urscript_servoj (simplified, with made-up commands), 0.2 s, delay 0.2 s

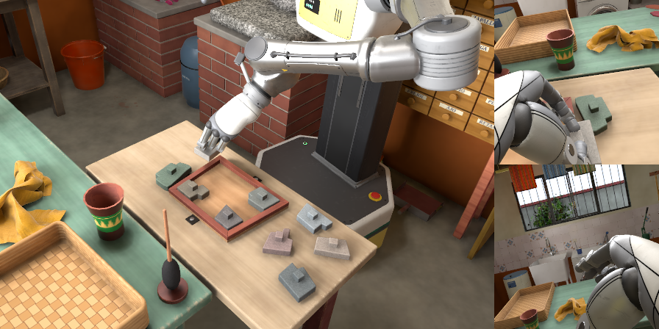R joints 40 60 -11 144 -138 68 -81, 512 -101 1009, 42 75 -51, 89 -23 39, 104, tips 9 -10 133, 25 112 135, 7 113 135, -11 113 131. L joints 74 66 -82 117 -139 58 -64, 607 166 751, 16 -41 -90, -93 -37 0, 3, tips 17 -37 122, 18 -65 123, 7 -48 68, -11 -47 60. Torso joints 541. Camera 1040 878 1365, -47 -62 -63, -81 58 4
right: servoj([0.7053, 1.0487, -0.1913, 2.5120, -2.4008, 1.1836, -1.4178])
right: rq_move(0)
right: set_thumb([0.009, -0.010, 0.133])
right: set_index([0.025, 0.112, 0.135])
right: set_middle([0.007, 0.113, 0.135])
right: set_ring([-0.011, 0.113, 0.131])
left: servoj([1.2963, 1.1546, -1.4246, 2.0487, -2.4198, 1.0072, -1.1184])
left: rq_move(247)
left: set_thumb([0.017, -0.037, 0.122])
left: set_index([0.018, -0.065, 0.123])
left: set_middle([0.007, -0.048, 0.068])
left: set_ring([-0.011, -0.047, 0.060])
set_torso([0.541])

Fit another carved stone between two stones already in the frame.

right: servoj([0.7078, 1.0496, -0.1900, 2.5113, -2.3983, 1.1849, -1.4174])
left: servoj([1.2747, 1.1372, -1.3842, 2.0676, -2.4476, 1.2732, -0.8845])
left: rq_move(255)
left: set_thumb([0.018, -0.052, 0.116])
left: set_index([0.021, -0.052, 0.117])
left: set_middle([0.007, -0.049, 0.068])
left: set_ring([-0.011, -0.046, 0.060])
